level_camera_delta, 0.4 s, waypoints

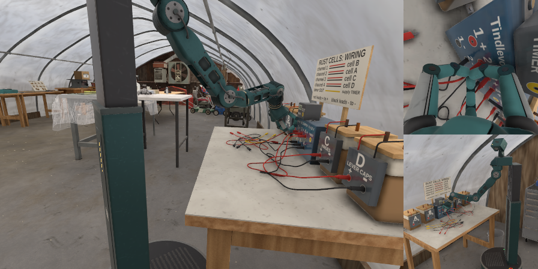R 458 229 981, 64 76 -11, 33 -40 -86, 2, tips 0 -11 136, 4 3 133, -10 6 136. Base. Camera 327, 1 25 97, 100 -2 0

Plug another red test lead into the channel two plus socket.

R517499497500500499498t500508495i495497497m510494493 B500500500
